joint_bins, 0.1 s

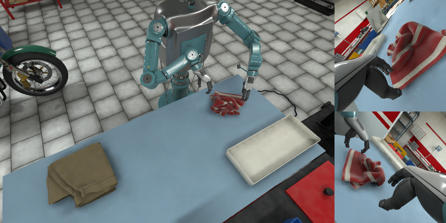R joints 57 35 -59 137 25 -101 64, 436 -104 131, 9 2 -100, 98 17 9, 55, tips 15 12 125, 21 82 126, 4 82 125. L joints 53 40 -54 99 54 -58 5, 547 149 37, 4 -3 -100, -75 66 -5, 56, tips 15 -11 124, 21 -82 125, 4 -82 125. Torso joints 272. Base. Camera 1022 -659 956, -53 27 -81, 48 88 -2

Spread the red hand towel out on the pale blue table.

126 128 127 128 126 129 128 148 128 128 128 128 128 128 128 128 128 126 127 127 126 127 131 127 148 128 128 128 128 128 128 128 128 128 128 128 128 128
